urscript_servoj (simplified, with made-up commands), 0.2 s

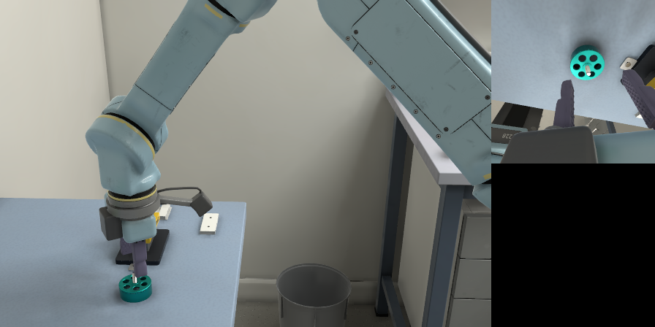R joints 23 40 4 102 -15 44 -59, 550 -177 58, 1 0 -100, 52 -86 0, 55. Torso joints 534. Base. Camera 360 487 502, 6 -92 -40, -100 -6 -1
servoj([0.3960, 0.6981, 0.0696, 1.7830, -0.2677, 0.7620, -1.0266])
rq_move(61)
set_torso([0.534])
set_base([0.000, 0.000, 0.0000])

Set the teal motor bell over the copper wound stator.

servoj([0.3917, 0.7096, 0.0749, 1.8015, -0.2662, 0.7232, -1.0241])
